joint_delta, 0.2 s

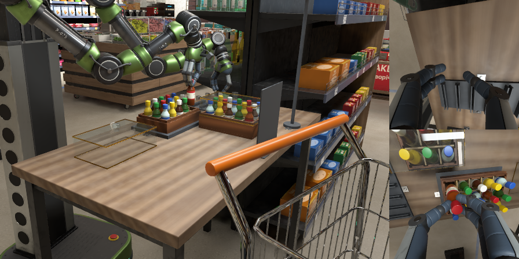R joints -47 41 82 18 -95 155, 479 252 1008, -6 -11 -99, -18 -98 12, 5, tips 0 -11 145, 12 12 146, -12 9 147. L joints 48 30 85 29 -101 121, 483 617 912, -15 5 -99, 93 -34 -16, 32, tips 0 26 145, 12 -24 147, -12 -24 147. Torso joints 599. Base. Camera 1004 -1033 1283, -35 88 -32, 93 37 3

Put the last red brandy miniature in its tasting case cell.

R500487492501520493495t500510496i500492497m500491496 L500500500500500500501t500500500i500499500m500500500 B500500500
